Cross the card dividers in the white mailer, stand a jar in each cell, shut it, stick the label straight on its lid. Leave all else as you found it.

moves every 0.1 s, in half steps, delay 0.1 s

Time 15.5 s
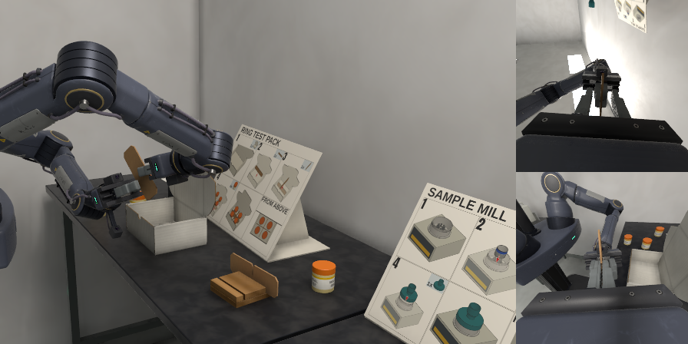C515 R438579566426534557561500579002e433519486 L440585565572458445560498580020e353589659

hold
hold
R496500500500500500500
hold
hold
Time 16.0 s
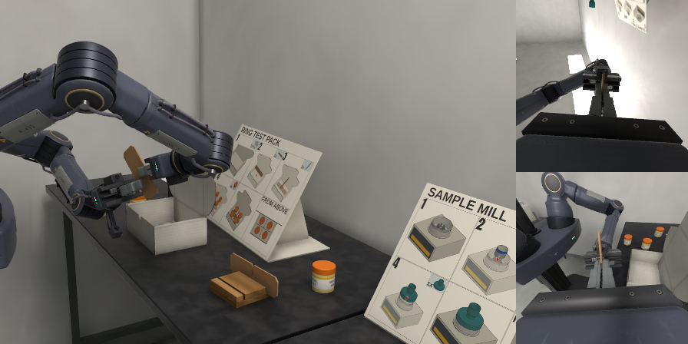C515 R438579566425534557561500579002e433519486 L439585565572458445560499580002e353589659

hold
R498498500500500500533
hold
hold
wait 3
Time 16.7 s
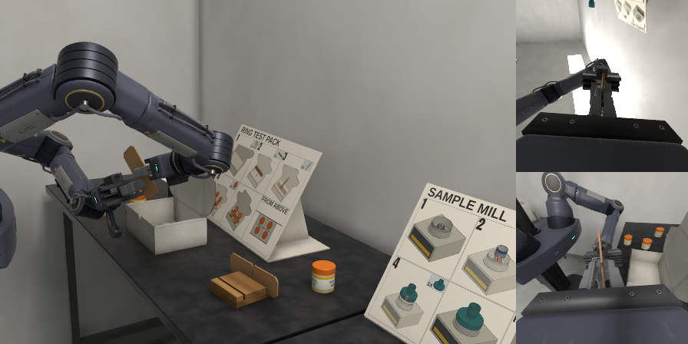C515 R438579566425534557561500579029e433519486 L440585565572458445560498580002e353589659

hold
hold
R504494494
R521488482
R542488471496502496500
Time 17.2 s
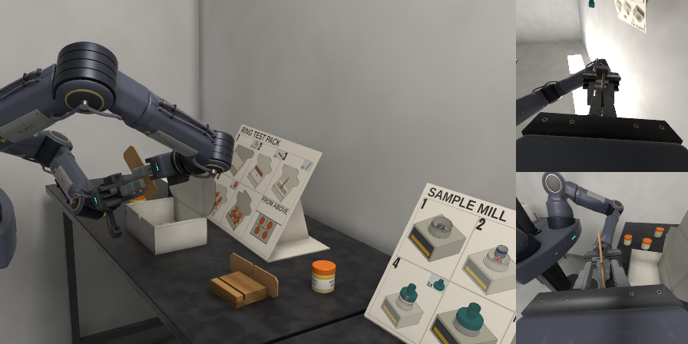C515 R440578565425534557561500579035e433519485 L440585565572458445560498580002e353589659

R559498466489502491500
R564514471483504483500 L496498504502502500500
R560532480478506476500 L491500511510504501500
R557542486474506474500 L487500519520506500500
